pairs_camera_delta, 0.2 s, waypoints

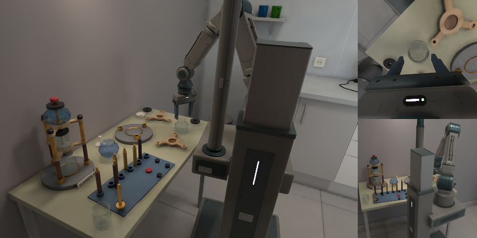R 23 -20 1245, -4 90 43, -84 20 -50, 74. Base. Camera 622, 4 -90 -44

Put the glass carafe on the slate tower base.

position x=-1 y=+2 z=+2 | base forward=+0 left=+0 turn_left=+0.0
